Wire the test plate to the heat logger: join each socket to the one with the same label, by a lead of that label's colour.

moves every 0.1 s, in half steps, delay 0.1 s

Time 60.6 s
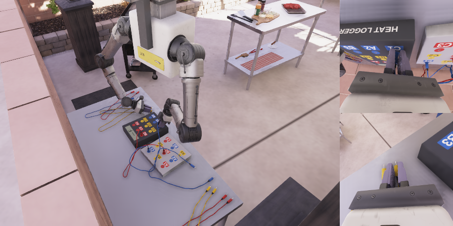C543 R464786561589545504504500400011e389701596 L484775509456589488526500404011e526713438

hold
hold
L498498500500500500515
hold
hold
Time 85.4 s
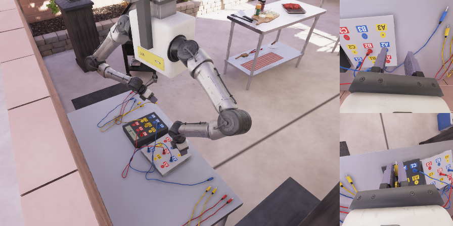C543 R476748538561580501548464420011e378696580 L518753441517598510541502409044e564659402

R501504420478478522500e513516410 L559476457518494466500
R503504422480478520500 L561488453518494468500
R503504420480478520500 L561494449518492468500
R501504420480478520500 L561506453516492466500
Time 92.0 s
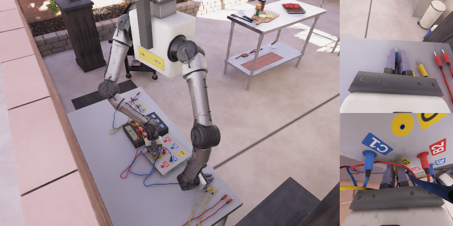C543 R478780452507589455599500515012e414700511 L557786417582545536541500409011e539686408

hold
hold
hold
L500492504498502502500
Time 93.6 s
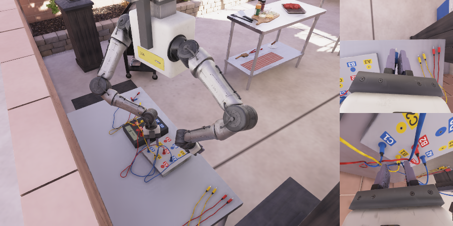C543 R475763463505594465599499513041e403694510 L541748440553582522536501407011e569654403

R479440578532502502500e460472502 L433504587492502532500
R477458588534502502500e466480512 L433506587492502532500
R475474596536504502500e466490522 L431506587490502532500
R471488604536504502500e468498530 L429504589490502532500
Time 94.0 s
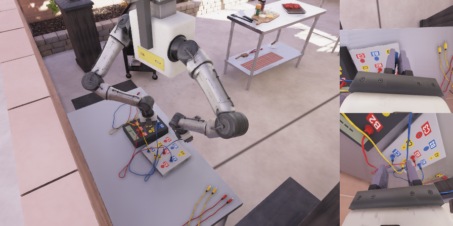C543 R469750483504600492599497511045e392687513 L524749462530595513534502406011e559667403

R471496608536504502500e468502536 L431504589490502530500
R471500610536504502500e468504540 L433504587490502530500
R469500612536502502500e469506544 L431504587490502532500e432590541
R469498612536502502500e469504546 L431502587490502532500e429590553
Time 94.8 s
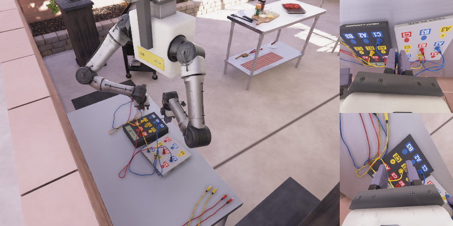C543 R457748528501592540600497505045e380689529 L495751498486599498530502405011e533701421

R469496608536504502500e475500556 L437528577488504530500e447556583
R471500606534504502500e479500558 L443538571490504528500e455544575
R473508600534502502500e485506562 L453548561492502524500e465532566
R475524590534502502500e495520576 L463552546494502520500e477522550
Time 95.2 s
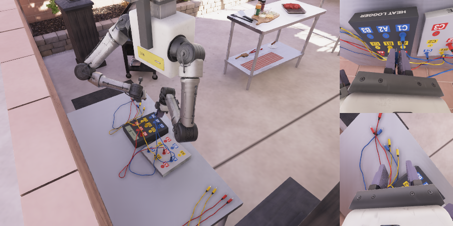C543 R449749555501576565600497501045e374689546 L480759516463592489528500404011e519715442

R477542580534504502500e505526570 L474548532496502514500e486516536
R481562570534504502500e515528550 L486540520498502508500e494510522
R483576558532502502500e529538548 L494532506e498504510
R487580548528502500500e536540540 L500520498
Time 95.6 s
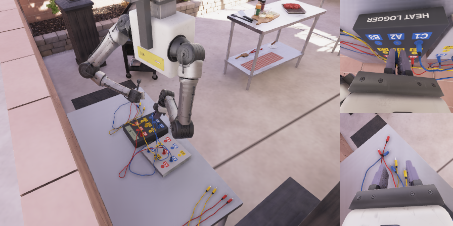C543 R445761571502556582600499498045e377696559 L476769521456589488527500404011e517717448

R490578540522502500500 L502508500
R492568526514500502500
R496552512506500502500
R498534504502500500500
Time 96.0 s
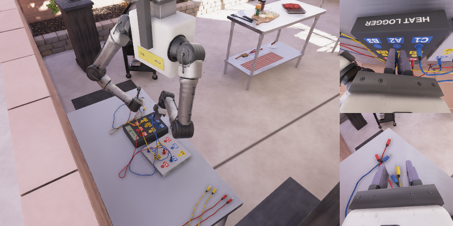C543 R443775577502546589600500497045e383702561 L476770521456589488526500404011e517717448

hold
hold
hold
R500500500
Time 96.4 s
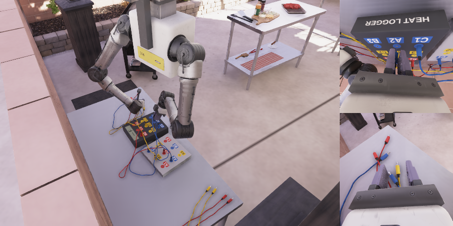C543 R443778577502545589600500497045e385704561 L476770521456589488526500404011e517717448

R500502502500506500487 L500502500
R502504504500516500500 L498506498500498500500
R502506508500524500500 L498508500
R502508508500530500500 L500508500
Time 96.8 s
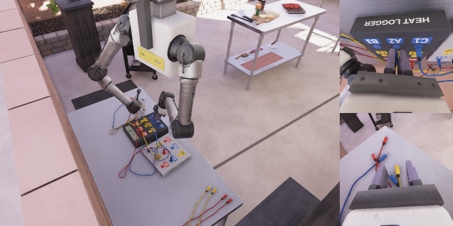C543 R443779578512545588599500487042e384703565 L476771521457589488527500404011e517718448

R502510508500534500500 L500508500
R502510508500534500500 L500510500
R502508508500534500500
R502508508500534500500 L500504500
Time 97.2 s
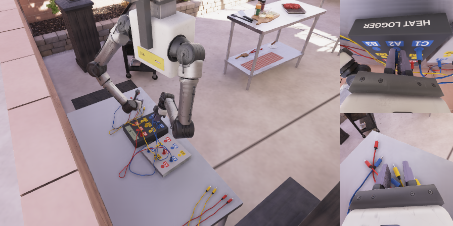C543 R444781580531545584594500465032e382701571 L476772521456589488527500404011e518718449

R502510508498532500500e492488532
R502510506498530500500
R500512504500522500500
R500516504500512500500
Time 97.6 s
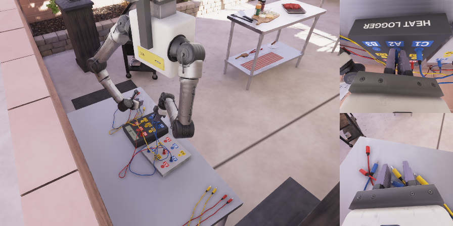C543 R444783581551546573582500443032e381699580 L476772521456589487527500404011e518718449

R502516500
R502514498
R500510500
hold
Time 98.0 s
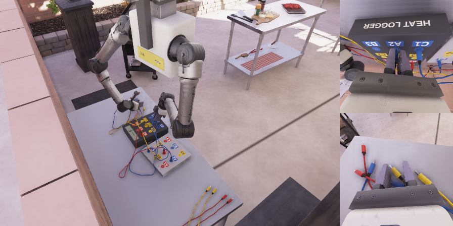C543 R444786581552546572581500441032e382700580 L476772521456589488527500404011e518718449

hold
R500504502500500500469 L502508500
L502514500
L504516500
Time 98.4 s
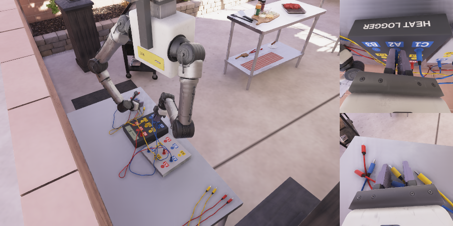C543 R444786581552545572581500441032e382700580 L476773521456589487527500404011e518718449

L506516502
L506522502
L506524502
L506522502
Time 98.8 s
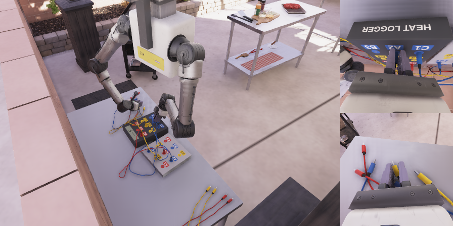C543 R444786581552545572581500441013e382700580 L476775521455588487528500404011e519718450

hold
L502508500e490498494
L500500500
L498498498
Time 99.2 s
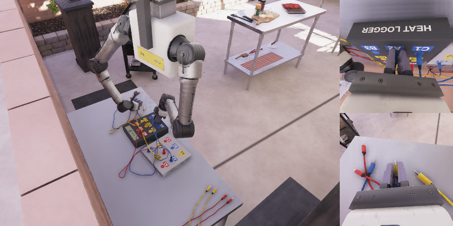C543 R444786581552545572581500441011e382700580 L476775521456589487528500404011e518718449

hold
L500498500
hold
hold
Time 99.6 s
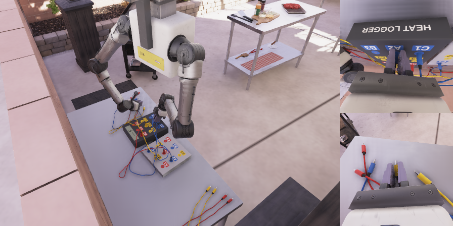C543 R444786581552545572581500441011e382700580 L476775521457589488527500404011e518718449

R502486500498500502500 L500498500500500500515
R502468498496500504500
R502454494490500508500
R502448490486500512500
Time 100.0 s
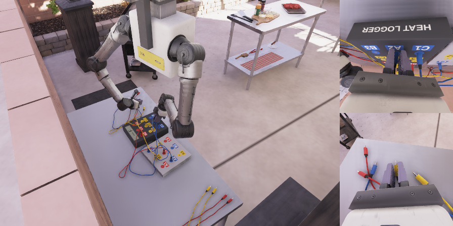C543 R444781581551549571581500441011e380698581 L476774521457589488527500404018e517718449

R504444484480502516500
R504444480476502518500
R506444478474502520500
R506446478472502522500 L502498500
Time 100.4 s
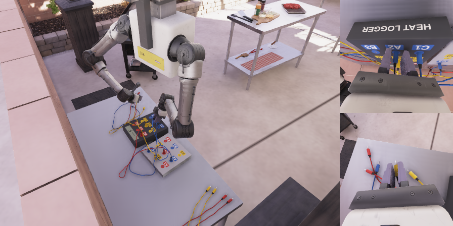C543 R445769577545566561580501440011e374689587 L476774521457589488527500404026e518718449

R506446476470500524500 L510482498
R506446476472500524500e490480518 L520460496502500498518
R506450474472502522500e494486514 L532444486504498492500
R506454470470502522500 L538434470506496486500
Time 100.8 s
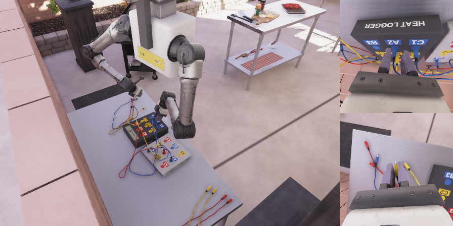C543 R447757572532584544580502439011e371684593 L479768520458590489527501404026e519717447

R508462466470502524500 L541432452510496482500e527472442
R508474458472500524500 L545436439512494476500e529460428
R509486448472500524500 L545452425512494474500e539452420
R511494444472502524500 L547466419512494474500e549442415
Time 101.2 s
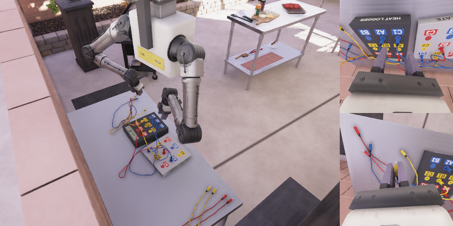C543 R448749563516596523579502438011e372685594 L489754509473596495531504405044e525712436

R513500440470502522500 L551482411514494472500e557428413
R511502436470500522500 L551492407514494472500e563416415
R511502436472500524500 L551498405514494472500e565408423
R511504438472502524500 L553498405514494472500e567404433
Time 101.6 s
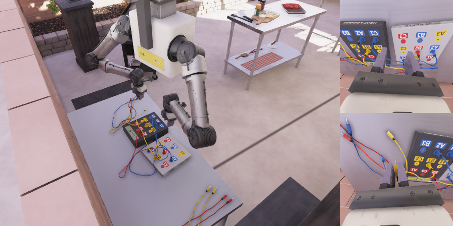C543 R451749548497600498578501437011e379696585 L501750487496600506537507408044e541691412

R511506438470502524500 L553498405514492472500e565402445
R511508438472500524500 L553498407514494472500e561404457
R509510440472500522500 L553498405514494472500e556408469
R509514444474502520500 L553498405514494472500
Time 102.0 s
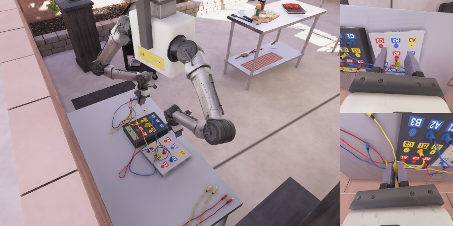C543 R453751534479595476577501436011e387705576 L513749465517597518544509410044e555670402

R507522454478500518500 L553498407514494470500
R504532462482500514500 L553496407514494470500
R502542474488500510500e516512482 L551494405514494472500
R502548486494500506500e512508488 L551496407514494472500
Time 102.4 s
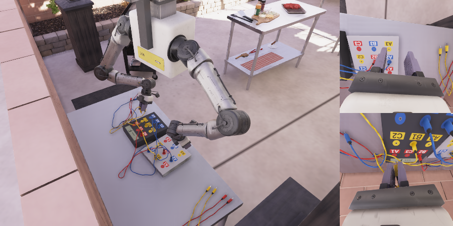C543 R454758526469588464577500436011e392709571 L525749444536589529550509414044e565656401

R502548494e510506496 L553496407514494472500
R500546502e508506500 L551496409514494472500
R500538502 L549502411512494472500
R500528500 L545514415512494472500
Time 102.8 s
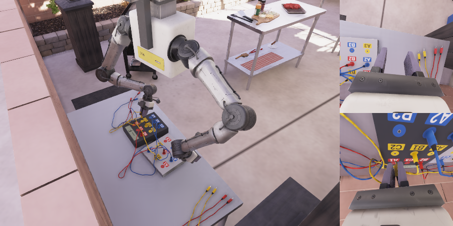C543 R455768525468587463577500436011e394710571 L536748424551576541556507417044e567652401

R498514500 L541534424514494470500
R498504500 L537552434514496472500
L533570442512496472500
L531582450512496474500e414580503
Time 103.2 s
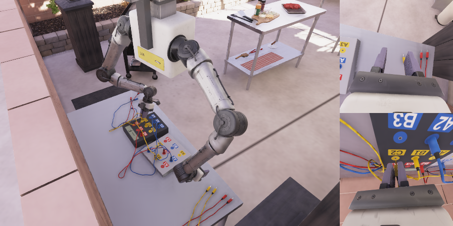C543 R454770525468587463577500436011e395711571 L544756410562561550560504420044e560658399

L524584460510496478500
L516578470508498482500
L510564484504500488500
L506548494
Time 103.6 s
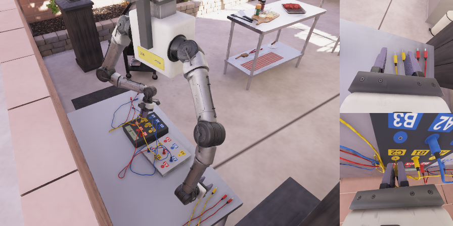C543 R454770525468587463577500436011e395710571 L549775401568546557564501423044e539681404

L504528498
hold
hold
hold
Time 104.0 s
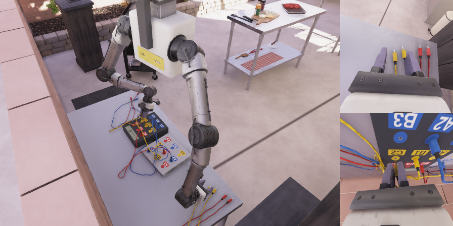C543 R454770525468587463577500436011e395710571 L549778401569546556563500423044e537684407

R500504502 L502504502500500500478
R500508504498500498500 L506510504500498498500
R500510504 L510514506
R500508502 L510516508500498500500
